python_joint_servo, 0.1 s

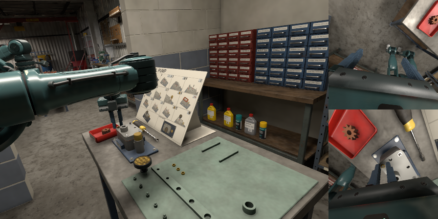R joints 89 18 -94 88 -91 86 -154, 472 -29 80, 0 0 -100, 70 -72 0, 17. L joints 99 77 -79 125 104 -105 50, 337 319 214, 0 0 -100, 0 -100 0, 110. Torso joints 410. Base. Camera 11 -631 376, 75 57 -33, 58 -81 -10
right.servo_j([1.545, 0.309, -1.637, 1.533, -1.595, 1.493, -2.685])
right.gripper.move(0.017)
left.servo_j([1.732, 1.346, -1.373, 2.181, 1.811, -1.838, 0.873])
left.gripper.move(0.110)
torso.move(0.410)
base.move(0.000, 0.000, 0.000)

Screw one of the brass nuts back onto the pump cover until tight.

right.servo_j([1.545, 0.309, -1.637, 1.533, -1.595, 1.493, -2.683])
